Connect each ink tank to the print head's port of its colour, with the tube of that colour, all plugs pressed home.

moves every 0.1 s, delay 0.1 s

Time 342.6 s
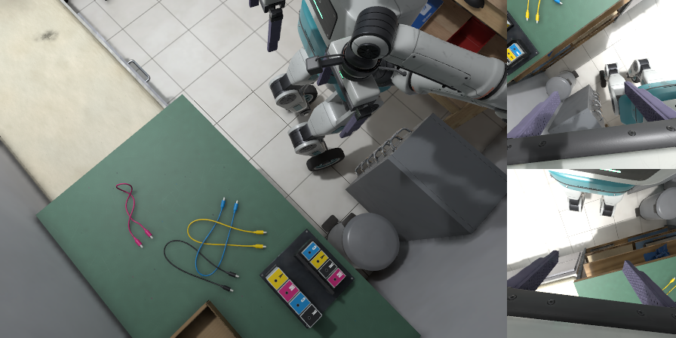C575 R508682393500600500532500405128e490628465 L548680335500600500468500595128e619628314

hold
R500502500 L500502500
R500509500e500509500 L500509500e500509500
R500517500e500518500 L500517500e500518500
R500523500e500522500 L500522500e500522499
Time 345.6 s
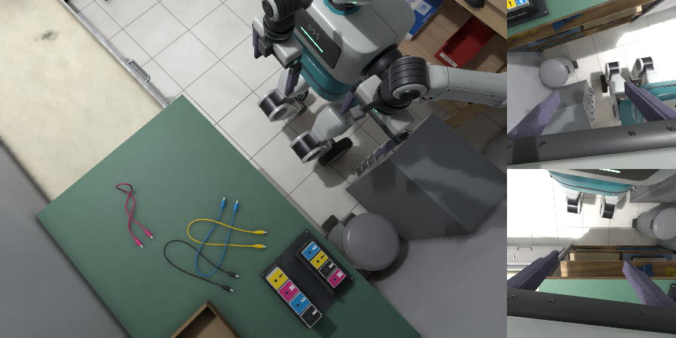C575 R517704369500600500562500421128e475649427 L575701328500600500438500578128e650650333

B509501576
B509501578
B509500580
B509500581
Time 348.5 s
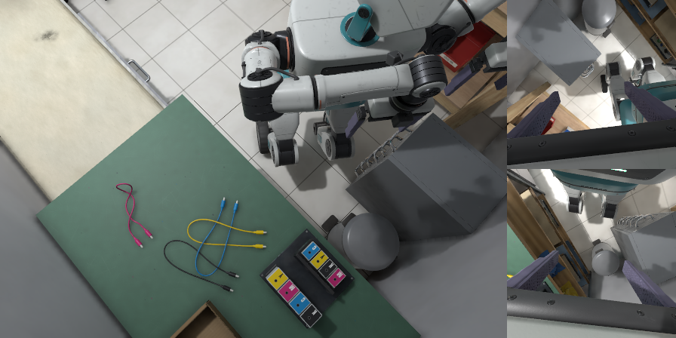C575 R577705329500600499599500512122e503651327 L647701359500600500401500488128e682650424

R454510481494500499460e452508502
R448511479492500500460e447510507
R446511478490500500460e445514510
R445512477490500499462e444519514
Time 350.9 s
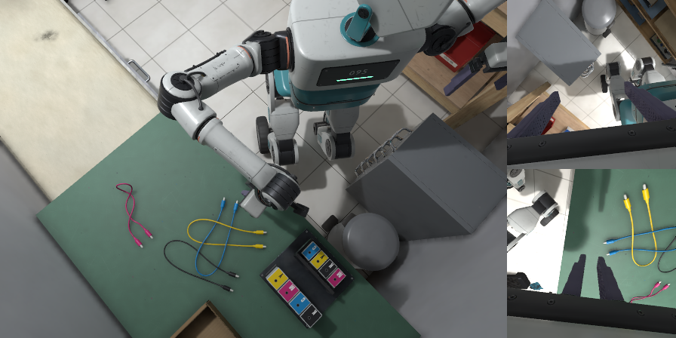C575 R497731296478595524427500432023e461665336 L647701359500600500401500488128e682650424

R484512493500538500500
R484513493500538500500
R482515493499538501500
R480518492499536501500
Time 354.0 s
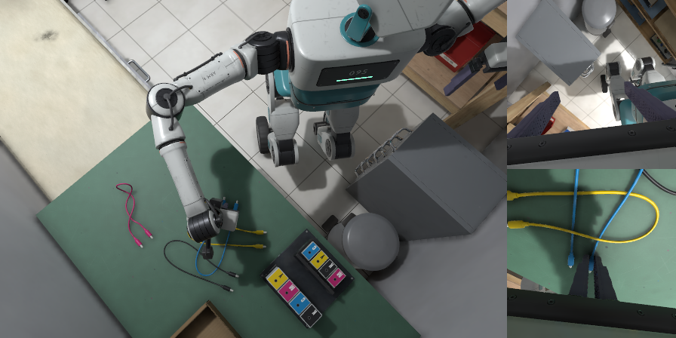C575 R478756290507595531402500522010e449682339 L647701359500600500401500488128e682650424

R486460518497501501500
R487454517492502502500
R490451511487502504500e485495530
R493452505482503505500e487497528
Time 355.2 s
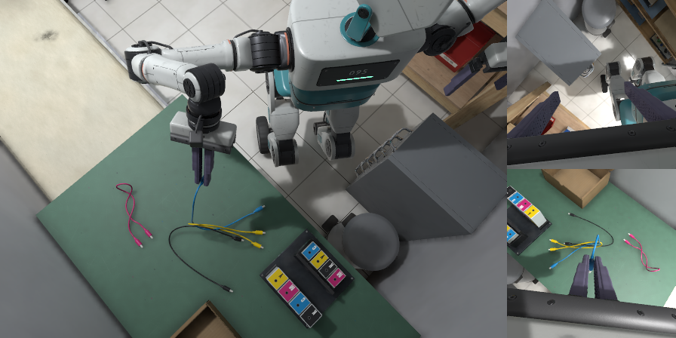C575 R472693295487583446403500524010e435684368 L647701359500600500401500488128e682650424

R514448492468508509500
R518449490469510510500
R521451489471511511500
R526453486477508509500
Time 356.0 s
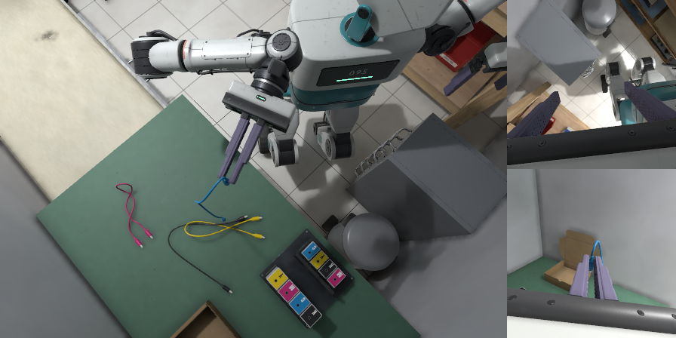C575 R492648284459518411409500542010e452657356 L647701359500600500401500488128e682650424

R522488490e519482493
R512495495
R504499498
R500500500
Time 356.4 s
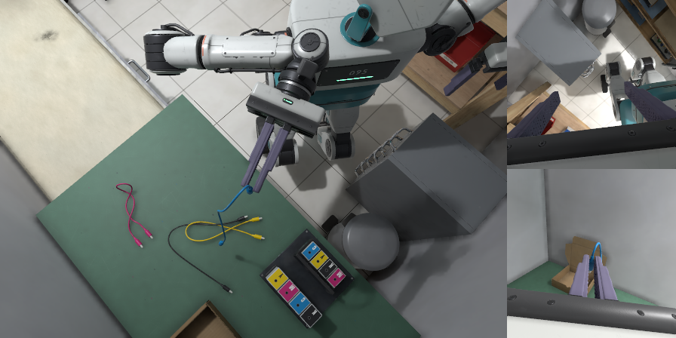C575 R500643280459518411409500542010e457652354 L647701359500600500401500488128e682650424

hold
hold
hold
hold
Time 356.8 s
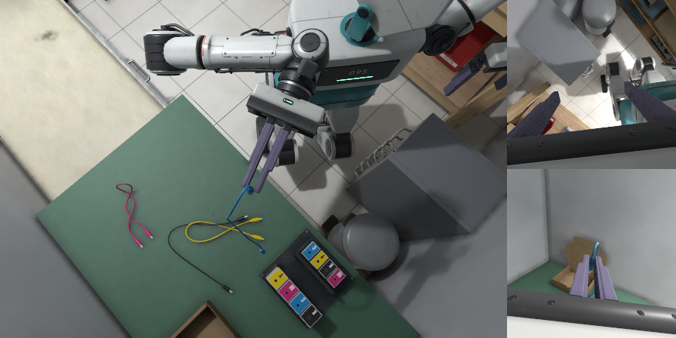C575 R500643280459518410409500541010e457652354 L647701359500600500401500488128e682650424

hold
hold
hold
hold
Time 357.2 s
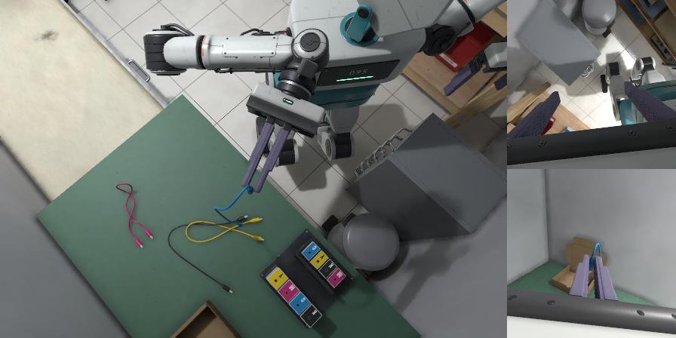C575 R500643280459518411409500542010e457652354 L647701359500600500401500488128e682650424

hold
hold
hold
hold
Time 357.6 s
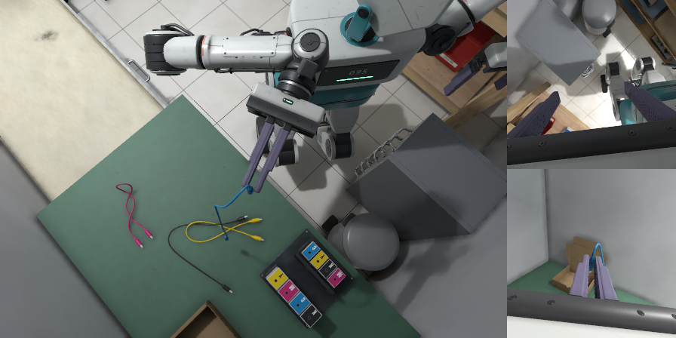C575 R500643280459518411409500542010e457652354 L647701359500600500401500488128e682650424

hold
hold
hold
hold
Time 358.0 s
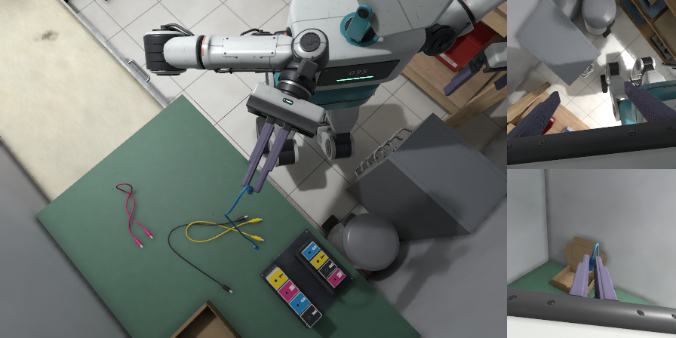C575 R500643280459518411409500542010e457652354 L647701359500600500401500488128e682650424

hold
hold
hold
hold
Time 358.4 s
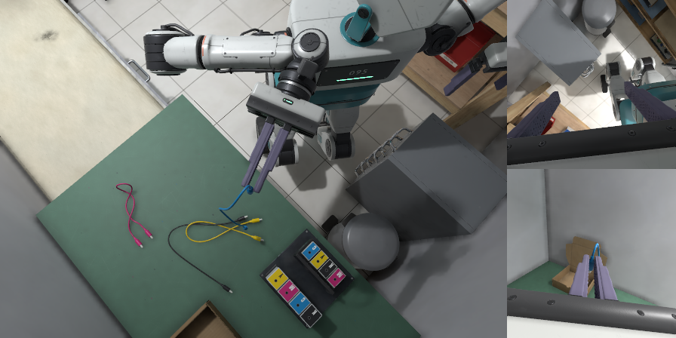C575 R500643280459518411409500542010e457652354 L647701359500600500401500488128e682650424

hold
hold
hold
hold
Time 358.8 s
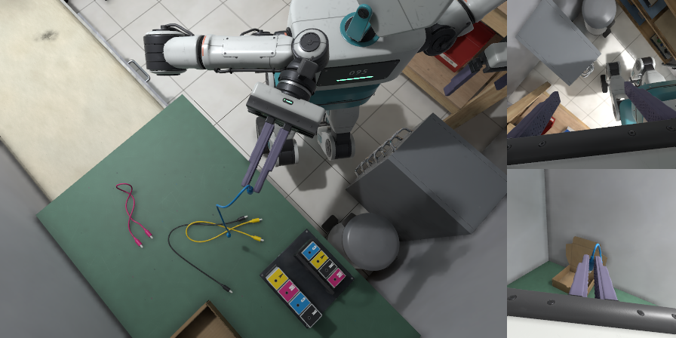C575 R500643280459518411409500542010e457652354 L647701359500600500401500488128e682650424

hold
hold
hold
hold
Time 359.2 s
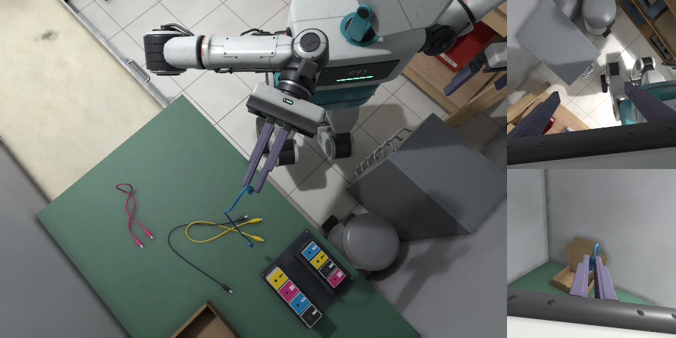C575 R500643280459518411409500542010e457652354 L647701359500600500401500488128e682650424

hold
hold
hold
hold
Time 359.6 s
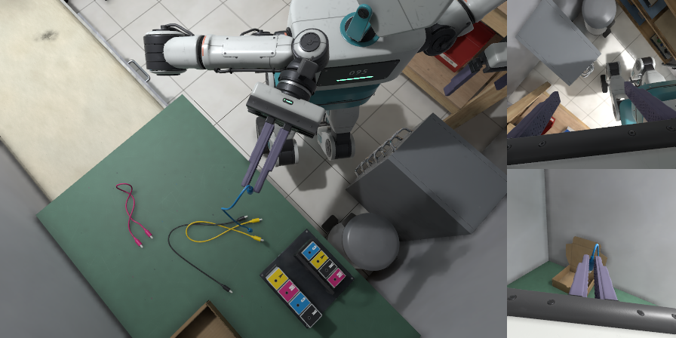C575 R500643280459518411409500542010e457652354 L647701359500600500401500488128e682650424

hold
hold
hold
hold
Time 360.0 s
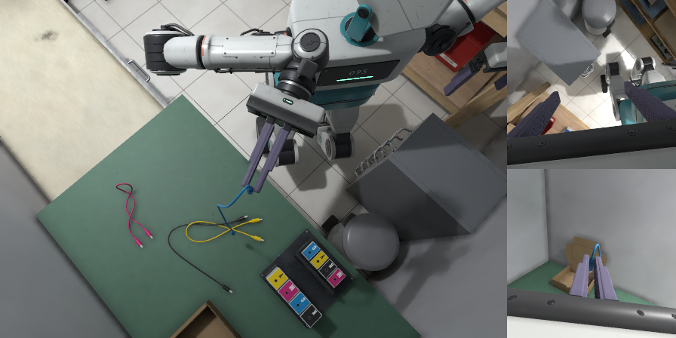C575 R500643280459518411409500542010e457652354 L647701359500600500401500488128e682650424

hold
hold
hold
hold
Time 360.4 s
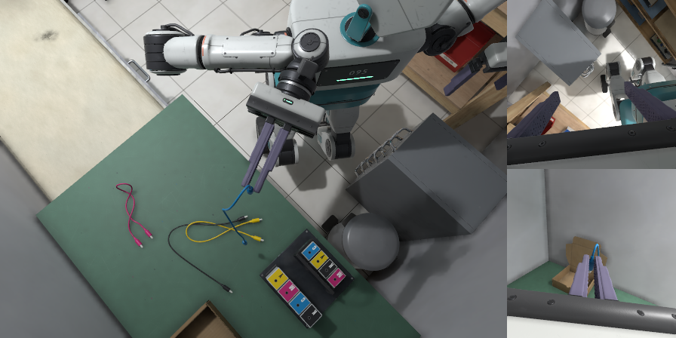C575 R500643280459518411409500542010e457652354 L647701359500600500401500488128e682650424

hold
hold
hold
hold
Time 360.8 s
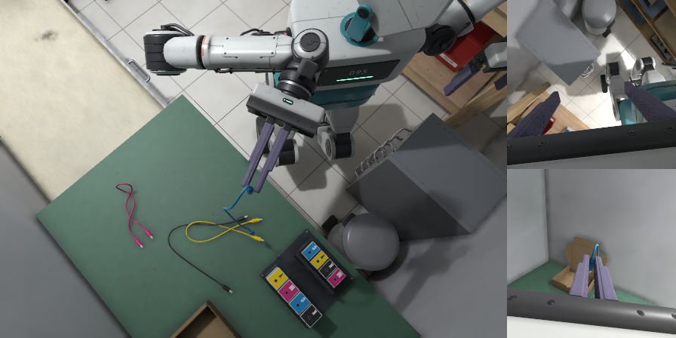C575 R500643280459518411409500542010e457652354 L647701359500600500401500488128e682650424

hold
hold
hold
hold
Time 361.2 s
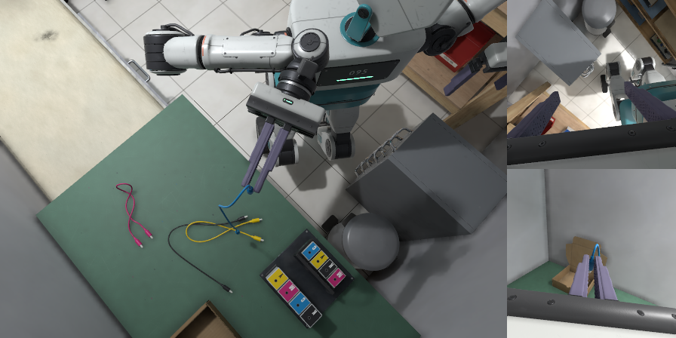C575 R500643280459518411409500542010e457652354 L647701359500600500401500488128e682650424

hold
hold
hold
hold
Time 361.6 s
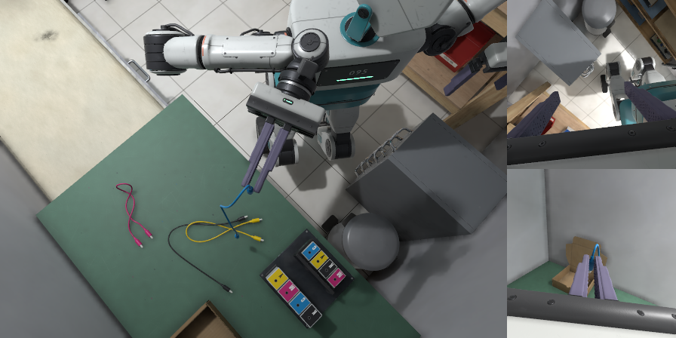C575 R500643280459518411409500542010e457652354 L647701359500600500401500488128e682650424

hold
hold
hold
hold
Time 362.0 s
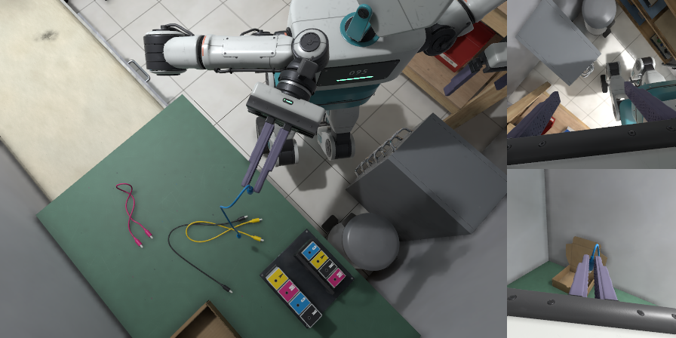C575 R500643280459518411409500542010e457652354 L647701359500600500401500488128e682650424

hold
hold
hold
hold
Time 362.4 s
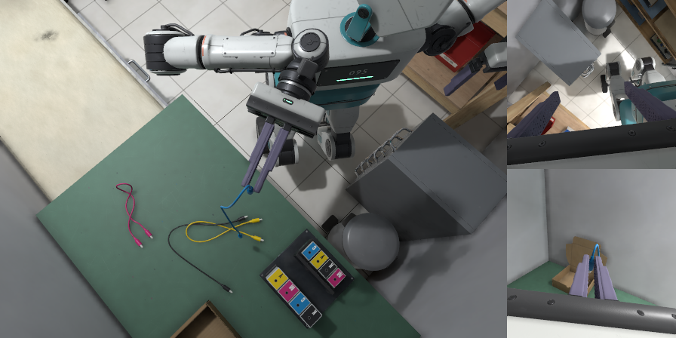C575 R500643280459518411409500542010e457652354 L647701359500600500401500488128e682650424

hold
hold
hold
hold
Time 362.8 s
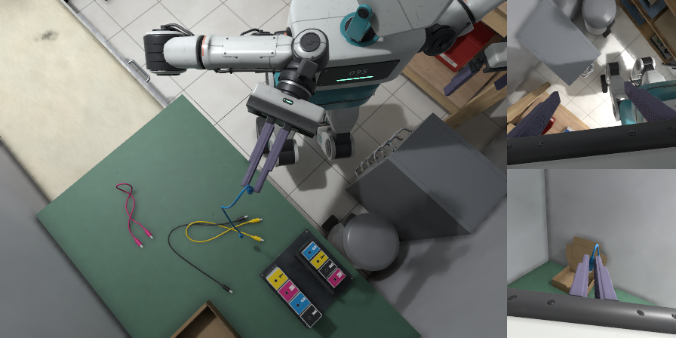C575 R500643280459518411409500542010e457652354 L647701359500600500401500488128e682650424

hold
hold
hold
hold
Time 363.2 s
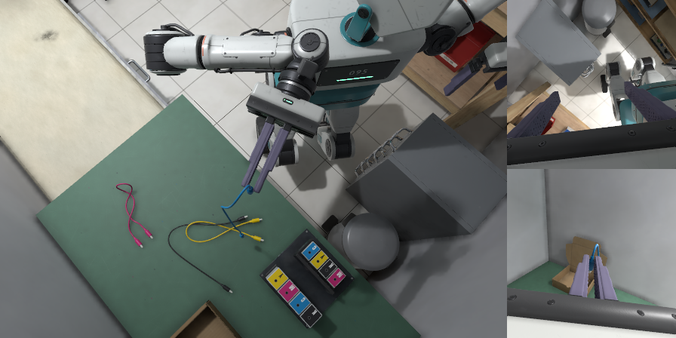C575 R500643280459518411409500542010e457652354 L647701359500600500401500488128e682650424

R510503502
R522507504
R535511505
R544516506e534480488
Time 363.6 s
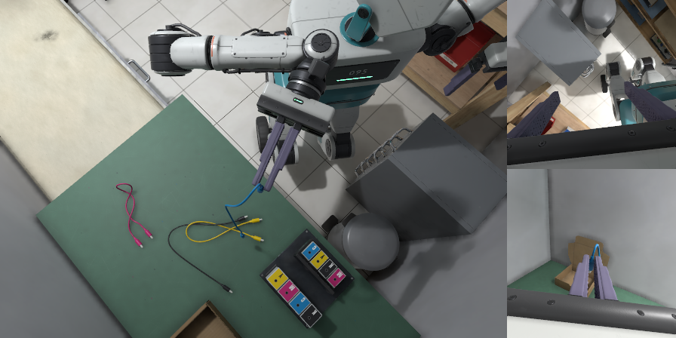C575 R509646281459518410409500542010e464648351 L647701359500600500401500488128e682650424

R549522503500498500500e538477494
R548527498500496500500e538478497
R542534490500495499500e532487494
R534540482500494499500e524499485
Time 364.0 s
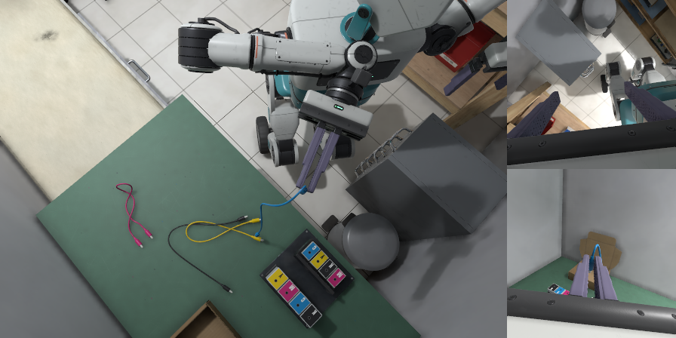C575 R528656281462517409408500539010e477640349 L647701359500600500401500488128e682650424

R522544474501494500500e515510477
R512545468501495500500e508515474
R505545465500498500500e508518474
R502544464500500500500e511520474
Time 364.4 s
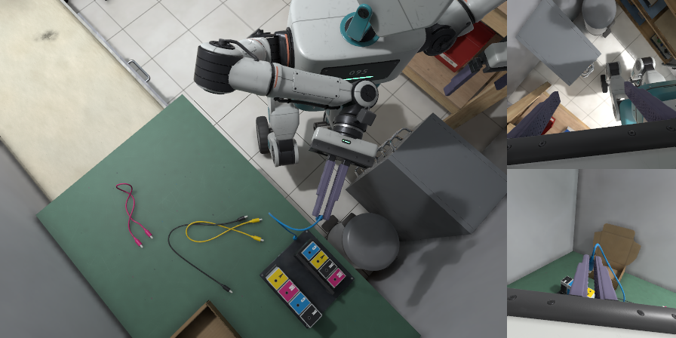C575 R536678267468517407405500532010e486645337 L647701359500600500401500488128e682650424

R500542462500502500500e513521475
R499541461500503500500e515522475
R498541461500503500500e514523476
R498540460e512525478
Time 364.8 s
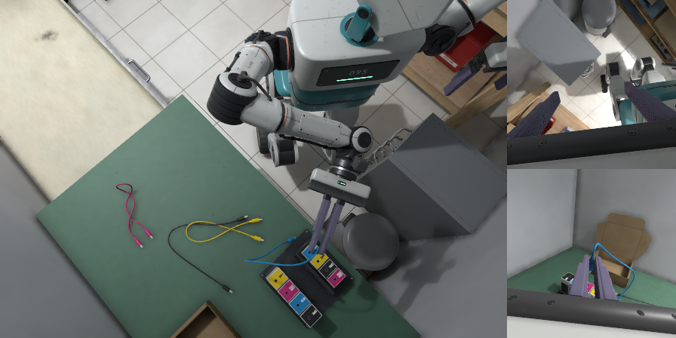C575 R536697249464517408407500537010e493655325 L647701359500600500401500488128e682650424

R497540459e507531479
R496539458
R494536458
R493532460
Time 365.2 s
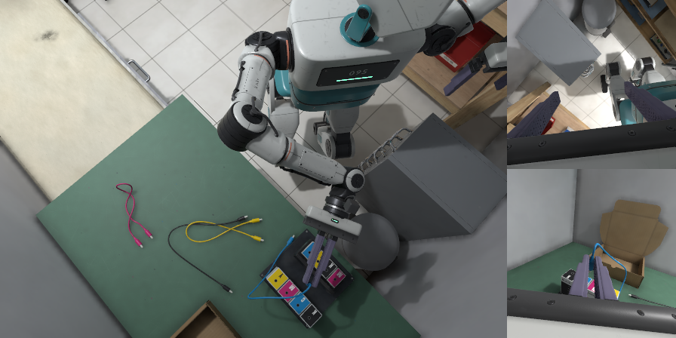C575 R535713233463518409407500537010e496665318 L647701359500600500401500488128e682650424

R491527466
R491521474
R494515486
R498511495
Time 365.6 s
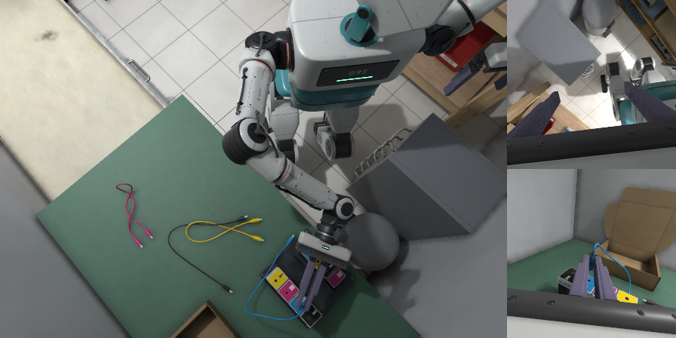C575 R531724220464518408407500537010e498676314 L647701359500600500401500488128e682650424

R499505498
hold
R500500500
hold
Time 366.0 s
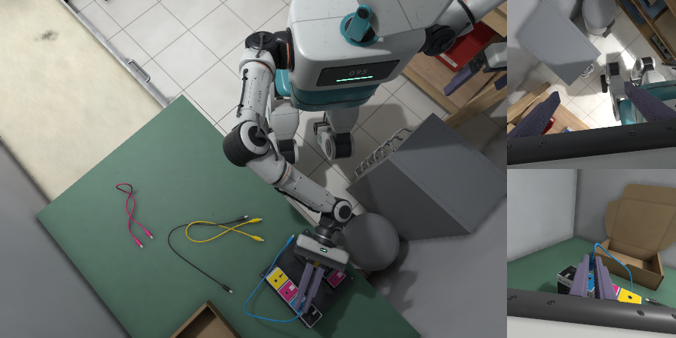C575 R531726219464517408407500537010e498678313 L647701359500600500401500488128e682650424

hold
R500500503502500498500
R501500506503500497500
R501502504
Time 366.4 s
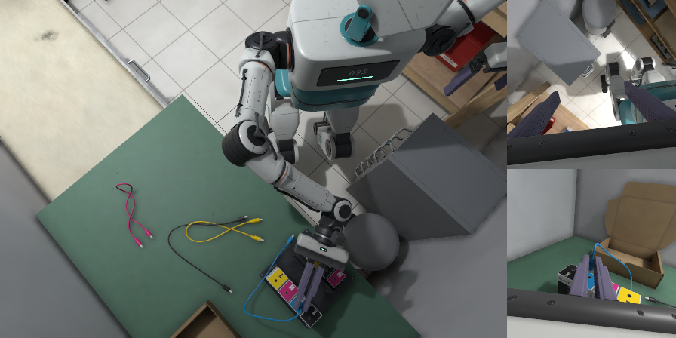C575 R531726220465521409407501537010e497677313 L647701359500600500401500488128e682650424

R500505501e503498500
R499507500e504500499
R500506500e502502499
R500509500502501499500e501506498
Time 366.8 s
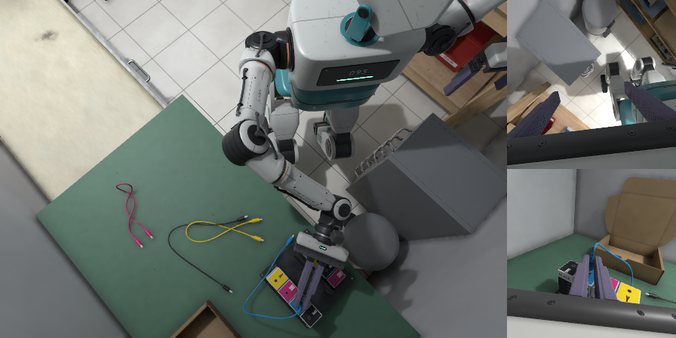C575 R531729221464521409407501537010e498677313 L647701359500600500401500488128e682650424

R500510500e500504499
R500510500e500503499
hold
hold
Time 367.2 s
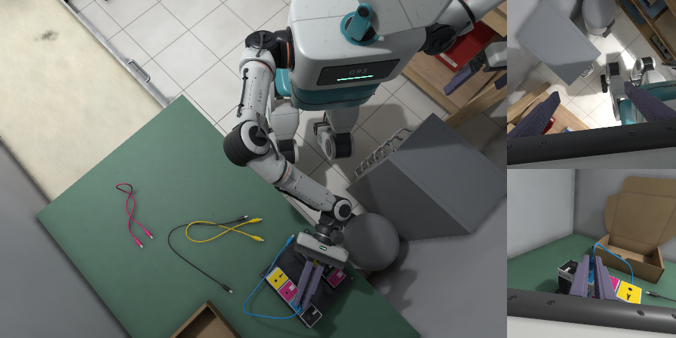C575 R531729221464520409407502538010e498678313 L647701359500600500401500488128e682650424

hold
R500516500504499499500
R500522500505499499500
R500527501507500498500
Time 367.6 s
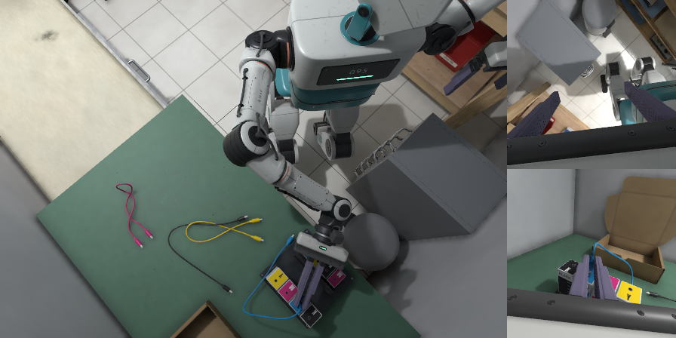C575 R531729221464520409407502537010e498679312 L647701360500600499401500488128e682650424

R501532501509500498500
R501535502
R502536503510499498500
R502534504
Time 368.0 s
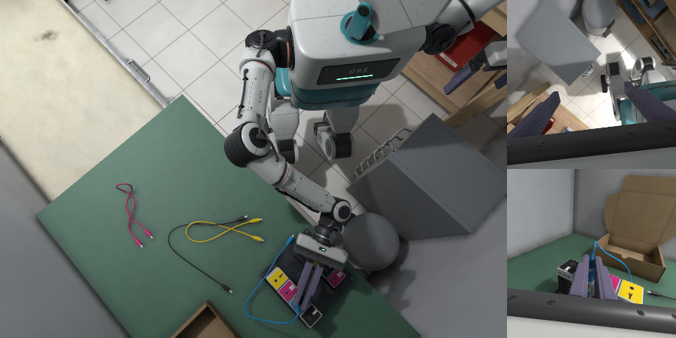C575 R531731220463520409408503538011e498680312 L647701360500600499401500488128e682650424

R502530504
R502520504507499499500
R502511504505499500500
R502505504503499500500
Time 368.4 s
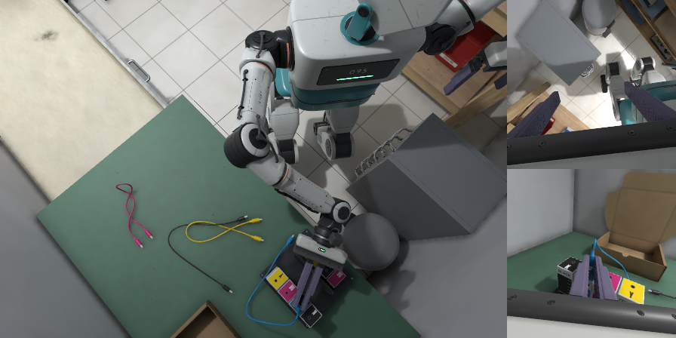C575 R531732220463521409407502538010e498681312 L647701359500600500401500488128e682650424

R501501504502499500500
R502500504
hold
hold
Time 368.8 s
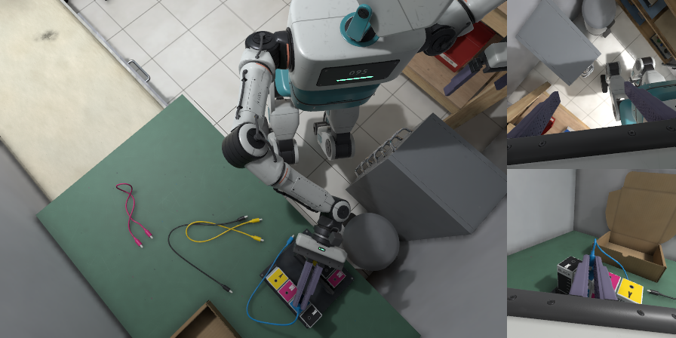C575 R531731220464522409407501537010e497680312 L647701359500600500401500488128e682650424

R500501500500500500500
R500501500
hold
hold
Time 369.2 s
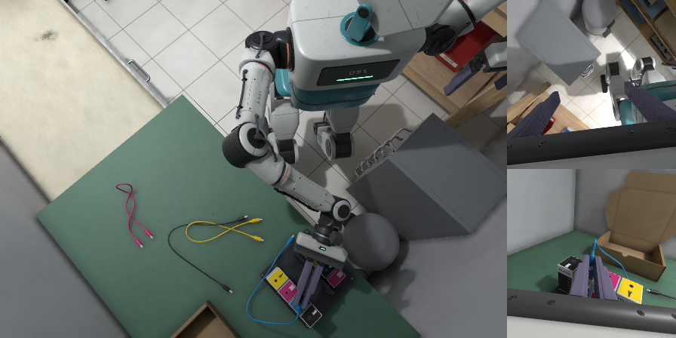C575 R531731221464522409407501537010e497679312 L647701359500600500401500488128e682650424

R500500499
R499499498
R498499496
R498499495
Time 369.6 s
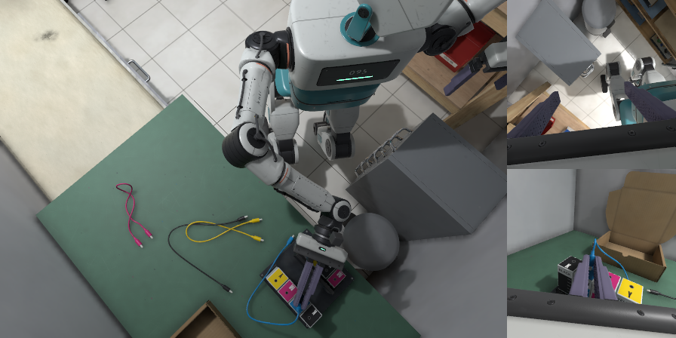C575 R531731220464523409407501537010e497679312 L647701359500600500401500488128e682650424

R499502497
R500504499
R500504501
R500505500e503499500
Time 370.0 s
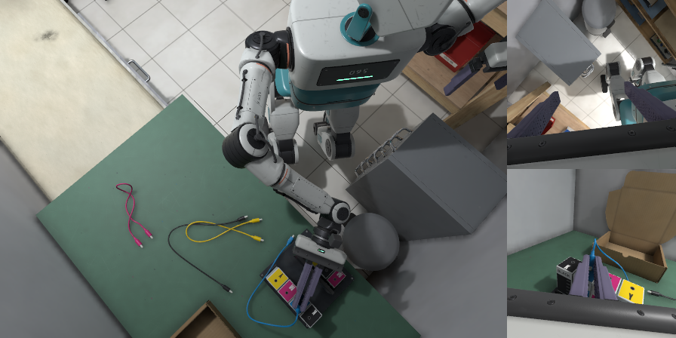C575 R530732219464522409407501537010e497680312 L647701359500600500401500488128e682650424

R500505500
R500505500
hold
hold
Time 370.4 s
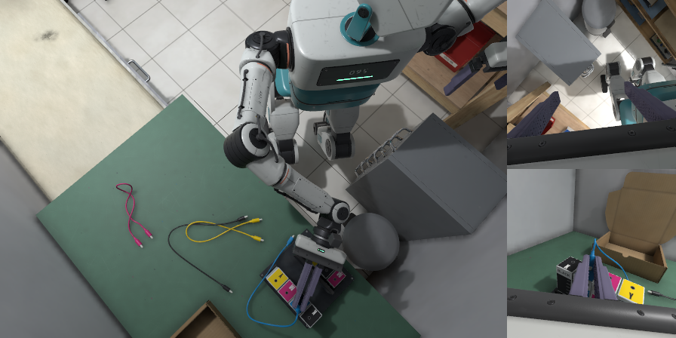C575 R530732219464521409407501537010e498680312 L647701359500600500401500488128e682650424

R500505500501500499507
hold
R501505501501500500500
R501505502500500501500
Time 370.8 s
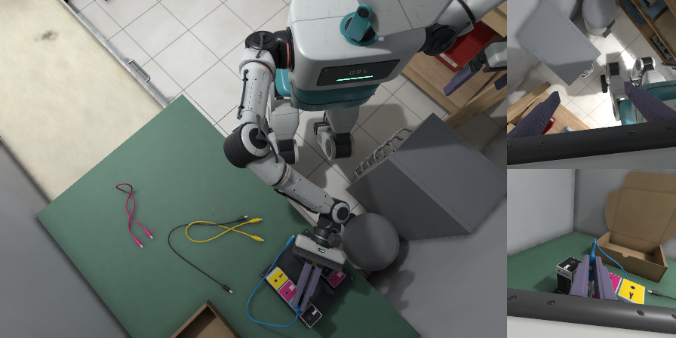C575 R530732219464521409407502537010e498680312 L647701359500600500401500488128e682650424

R502505503499499501500
R502505504499499500500
R502505505500500500500
R503505505500500500500
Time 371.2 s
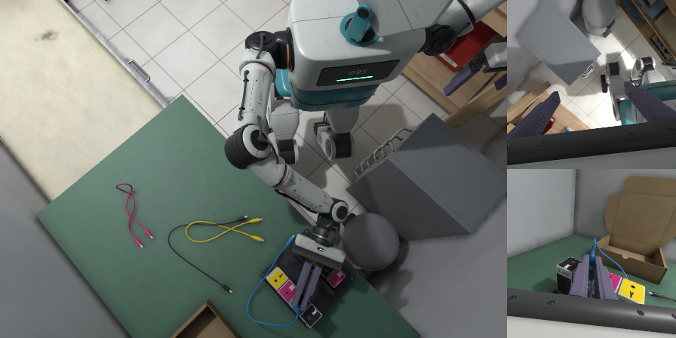C575 R530732220464517408407502537010e499681312 L647701359500600500401500488128e682650424

hold
hold
R502505504
hold
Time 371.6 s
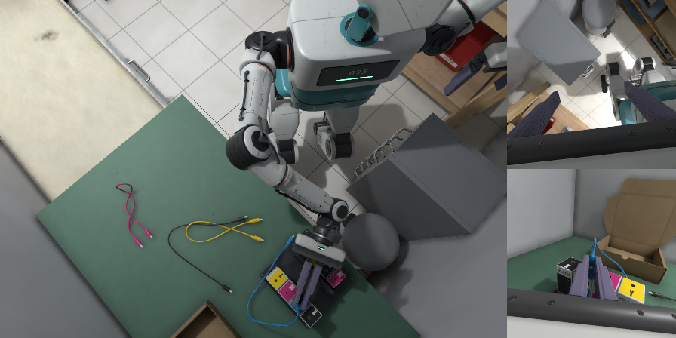C575 R531732220464515408407502537010e499681312 L647701359500600500401500488128e682650424

R502505503502500500500
R500500500501500500497
hold
hold
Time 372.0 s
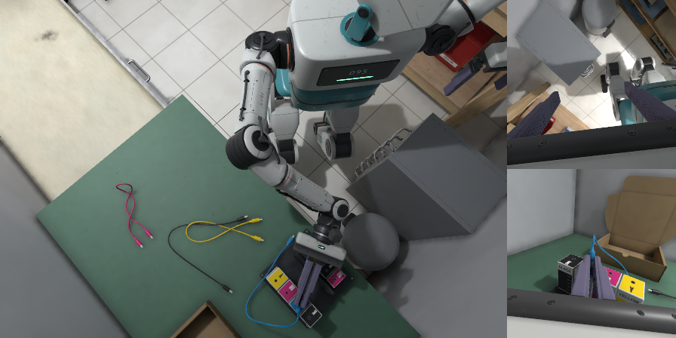C575 R531733221464517408407502537007e499681312 L647701359500600500401500488128e682650424

hold
R500500500500500500522
hold
hold
hold
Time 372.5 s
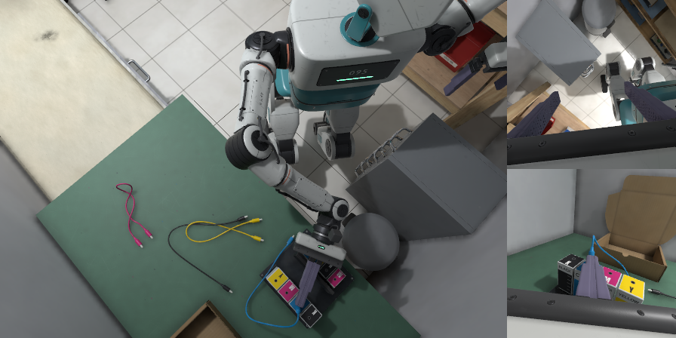C575 R531733221464518408407502537013e499681312 L647701359500600500401500488128e682650424

hold
hold
R500500499502500500500
R499498497508500498500
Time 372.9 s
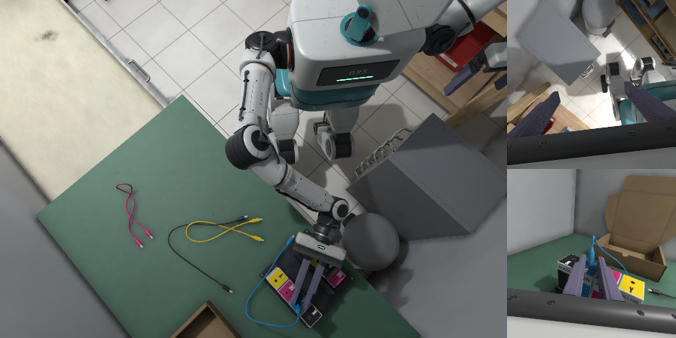C575 R531733221464518408407501537022e499681312 L647701359500600500401500488128e682650424

R498496495514500497500
R497496494517499496500
R498496493518499495500
R498498494518500495500
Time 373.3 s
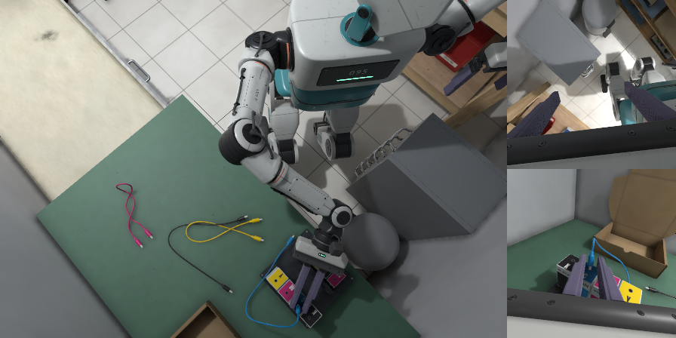C575 R530731218466542416407498536022e494676314 L647701359500600500401500488128e682650424

R500499495516499496500
R500500496511499498500
R500500498506499499478
hold
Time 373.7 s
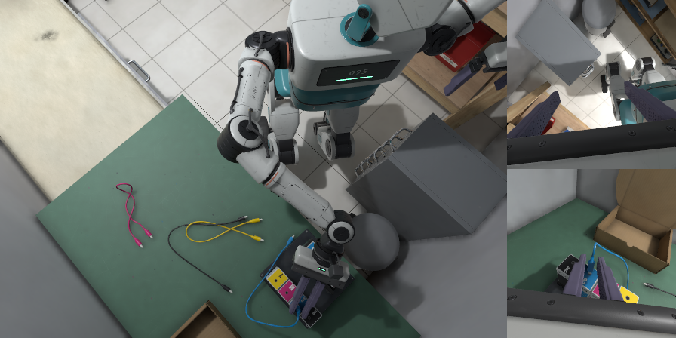C575 R530731216469557424406495535022e494675314 L647701359500600500401500488128e682650424

hold
hold
hold
hold
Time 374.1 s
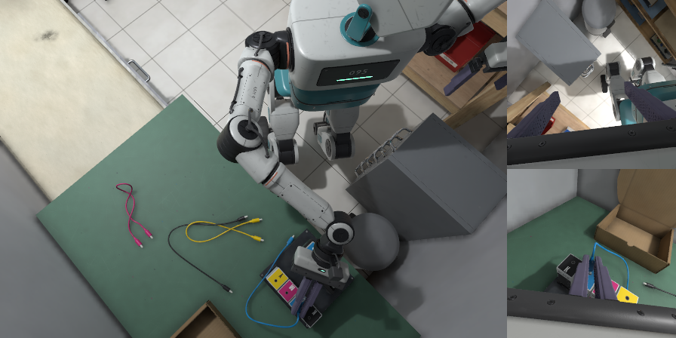C575 R530731216469558425406495534010e494675314 L647701359500600500401500488128e682650424

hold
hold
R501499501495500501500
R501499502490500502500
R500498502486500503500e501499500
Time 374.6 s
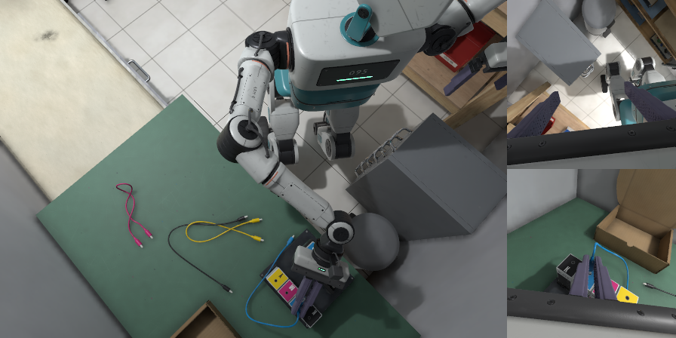C575 R530731217468553421406496535010e494675314 L647701359500600500401500488128e682650424

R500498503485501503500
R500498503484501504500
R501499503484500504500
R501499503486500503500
